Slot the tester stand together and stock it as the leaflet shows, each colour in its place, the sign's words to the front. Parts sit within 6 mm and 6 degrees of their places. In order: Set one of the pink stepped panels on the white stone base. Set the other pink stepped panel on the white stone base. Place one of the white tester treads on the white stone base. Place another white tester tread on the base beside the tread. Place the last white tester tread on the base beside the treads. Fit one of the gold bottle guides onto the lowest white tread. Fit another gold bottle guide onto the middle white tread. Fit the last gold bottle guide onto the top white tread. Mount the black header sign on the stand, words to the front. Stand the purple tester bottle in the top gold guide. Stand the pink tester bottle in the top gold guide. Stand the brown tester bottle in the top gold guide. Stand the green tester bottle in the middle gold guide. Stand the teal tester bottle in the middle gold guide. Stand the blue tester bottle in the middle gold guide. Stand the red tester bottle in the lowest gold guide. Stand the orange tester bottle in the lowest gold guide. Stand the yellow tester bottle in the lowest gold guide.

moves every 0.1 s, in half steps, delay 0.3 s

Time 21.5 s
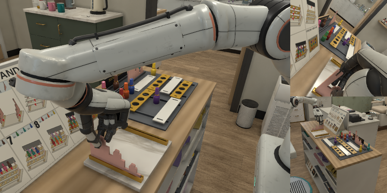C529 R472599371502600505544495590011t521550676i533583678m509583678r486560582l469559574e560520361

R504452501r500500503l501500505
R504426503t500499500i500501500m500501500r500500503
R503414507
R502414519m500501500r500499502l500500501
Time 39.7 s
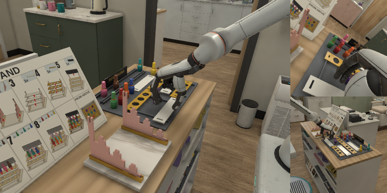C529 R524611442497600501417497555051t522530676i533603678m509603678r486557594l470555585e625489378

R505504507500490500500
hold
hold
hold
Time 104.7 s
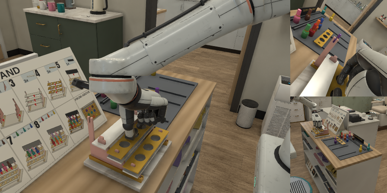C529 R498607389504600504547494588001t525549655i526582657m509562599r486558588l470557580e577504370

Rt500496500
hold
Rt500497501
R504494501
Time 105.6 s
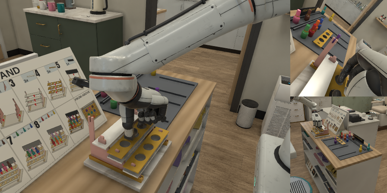C529 R498605389504600504547495588009t524544655i525586657m509562599r486558588l470557580e578503370

R503488505m500500503r500500502l500499502
Rm500500503r500499502
Rm500500503r500499502l501499502
hold
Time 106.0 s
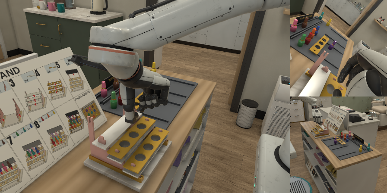C529 R498593391504600504547495588007t525546655i525588657m509562602r486558591l470557582e582501371

Rt500495505i499505506m500500506
Rt499479518i497525519m499505530
Rt498456522i504547521m497535560
Rt499451515i507550512m499568565
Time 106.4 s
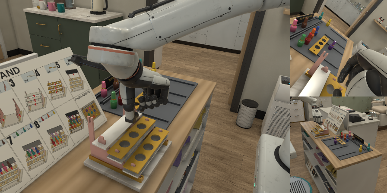C529 R498593391504600504547494588007t525546655i525588657m509561605r486557594l470555584e582501371

Rt500462504i507531502m501573541
Rt499480499i506511499m503555513
Rt498490498i504505499m502527500
Rm501512499
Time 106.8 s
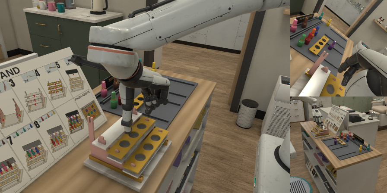C529 R498593391504600504547494588104t523499678i529640679m506608674r486557594l470555584e582501371

hold
R503494505t500505501i500497500m500497500
R508478522500500502500t500512501i500492500m500491500
R513464544t500516501i500489500m500488500
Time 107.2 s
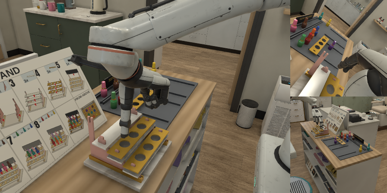C529 R498593391504600504547494588136t521485675i534647678m509648678r486557594l470555584e582501371

R522472572498498502500t500513500m500488500
R525492593500498502500t500511500i500492499m500488500
R530500602500498502500t500512500i500489500m500488500
R530498602500500502500t500507500i500488500m500488500
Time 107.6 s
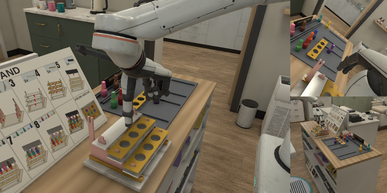C529 R500588398503600504547495588117t522499677i533636678m509639678r486557594l470555584e585499373

R526500608501500504500t500505500i500495500m500495500
R521504605i500496500m500496500
R517508606502498502500t500505500r500500499l500500499
R513512605t500501500m500498500r499500500l500500501
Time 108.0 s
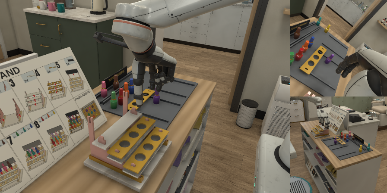C529 R505588420501600502546498589092t522510677i533623678m509624678r486557594l470555584e591496379

R506516608502500502500t500505500i500498500m500497500r500500499l500500499
R500520606t500498500i500499500m500499500r500500501l500500501
R496524605
R493528603m500501500
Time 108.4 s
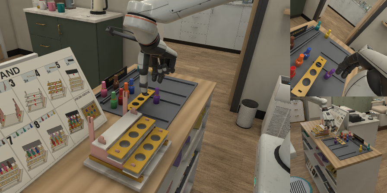C529 R508591443499600501545499589087t522513677i533621678m509621678r486557593l470555585e593496385

R490530598504498503500
R491536592
R495546562
R497554532
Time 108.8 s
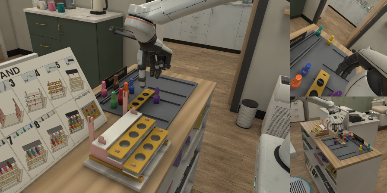C529 R506596466499600501545499589087t522512677i533620678m509621678r486557594l469555585e587500394

R500542508
R502526500
R500518498
R500518498
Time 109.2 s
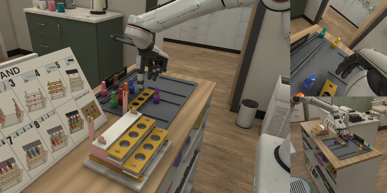C529 R504606478498600501544499590087t522512677i533620678m509621678r486557594l469555585e581505401

R500518498
R502516500
R502508500
hold
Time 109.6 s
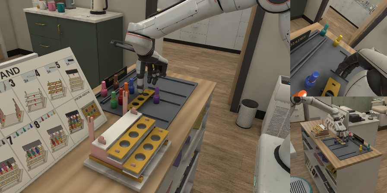C529 R504611478498600503544499590087t522512677i533620678m509621678r486557594l469555585e580506401

R502498498
hold
hold
hold
hold
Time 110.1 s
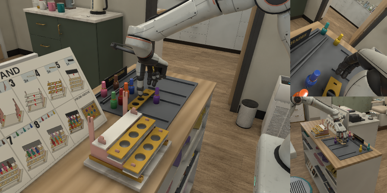C529 R504613478498600503544499590087t522512677i533620678m509621678r486557594l469555585e579506402

R500498498
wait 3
R504510503498500500500t500495500i500506500m500506500
R503520505t500494500
R503526507498500498500
R503522507i500502500
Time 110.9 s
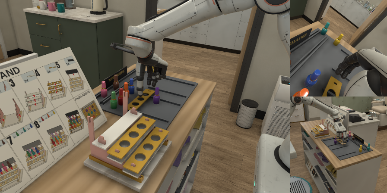C529 R504613478498600503544499590087t522512677i533620678m509621678r486557594l469555585e579506402

R501512506t500499500
R495500505
R489496506
R484498507
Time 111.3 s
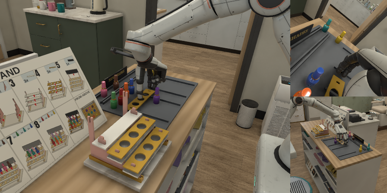C529 R504618479499600501545499590099t521506677i533626678m509627678r486557594l469555585e577509403

R482500508
R482498508
R491498506
hold
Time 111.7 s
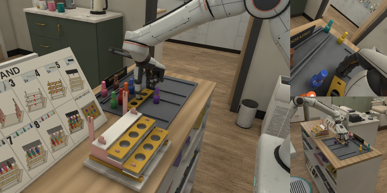C529 R502618480499600501545499590100t521506677i533627678m509627678r486557594l469555585e575510404

hold
hold
R502496498
R500490498
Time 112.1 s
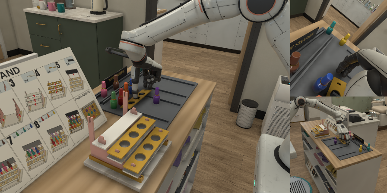C529 R499618482499600501545499590100t521506677i533627678m509627678r486557594l469555585e573512405

R500476498
R502466500
R502466498
R505474497
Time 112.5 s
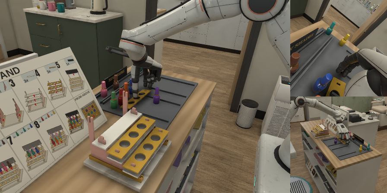C529 R499617482499600501545499590100t521506677i533627678m509627678r486557594l469555585e573512405

R503484496
hold
hold
hold
